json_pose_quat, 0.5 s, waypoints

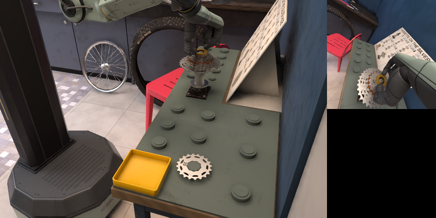R 680 123 144, 0 0 -100, 35 94 0, 19, tips 22 30 129, 23 82 131, 8 54 76, -13 52 67. Camera 1033 -659 530, -44 69 -57, 85 52 -3
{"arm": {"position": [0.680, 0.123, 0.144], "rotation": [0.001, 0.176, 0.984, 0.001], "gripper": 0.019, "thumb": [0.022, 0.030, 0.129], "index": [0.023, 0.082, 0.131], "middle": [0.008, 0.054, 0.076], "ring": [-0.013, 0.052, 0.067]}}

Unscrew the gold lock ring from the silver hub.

{"arm": {"position": [0.679, 0.124, 0.143], "rotation": [0.000, -0.166, 0.986, 0.000], "gripper": 0.004, "thumb": [0.024, 0.046, 0.123], "index": [0.026, 0.066, 0.124], "middle": [0.008, 0.053, 0.076], "ring": [-0.013, 0.051, 0.067]}}
